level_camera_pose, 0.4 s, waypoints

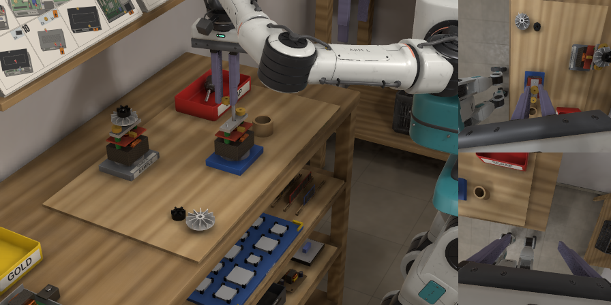R 283 750 1736, 0 100 0, 46 0 89, 128. L -26 772 1428, 0 100 0, -95 0 30, 20. Base. Camera 955, -1 54 84, 100 3 0
R571688684500600500546500589128 L493693607500600500405500530020 B500500500

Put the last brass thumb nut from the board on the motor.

R571687684 L493695607500600500404500529010
